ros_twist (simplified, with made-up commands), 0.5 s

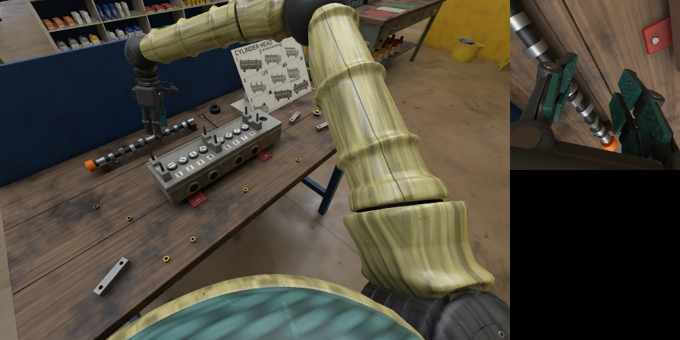R 841 48 125, -5 15 -99, -92 37 11, 49. Base. Camera 124 -31 571, 63 -26 -73, -38 -92 0

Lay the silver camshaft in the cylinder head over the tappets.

twist: {linear: {x: 0.050, y: 0.144, z: -0.042}, angular: {x: 0.21, y: -0.20, z: 1.18}}
gripper: {position: 0.049}
cmd_vel: {linear: {x: 0.000, y: 0.000}, angular: {z: 0.000}}
